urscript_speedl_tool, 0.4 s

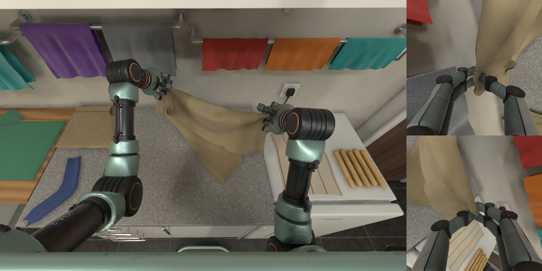R 219 468 411, -3 71 71, 42 -63 65, 0, tips 0 -6 144, 12 7 146, -12 6 147. L -142 467 568, 29 71 64, -30 71 -64, 1, tips 0 15 144, 12 -2 146, -12 -3 146. Base. Head 0 54. Camera 909, 0 81 58, 100 0 0

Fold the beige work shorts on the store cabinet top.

speedl(in_tool([0.000, 0.000, 0.000, 0.00, 0.00, 0.00]), a=5) # right
rq_move(255) # right
set_thumb([0.000, 0.000, 0.000]) # right
set_index([0.000, 0.000, 0.000]) # right
set_middle([0.000, 0.000, 0.000]) # right
speedl(in_tool([0.000, 0.000, 0.000, 0.00, 0.00, 0.00]), a=5) # left
rq_move(255) # left
set_thumb([0.000, 0.000, 0.000]) # left
set_index([0.000, 0.000, 0.000]) # left
set_middle([0.000, 0.000, 0.000]) # left
set_base([0.000, 0.000, 0.000])
set_head([0.00, 0.00])
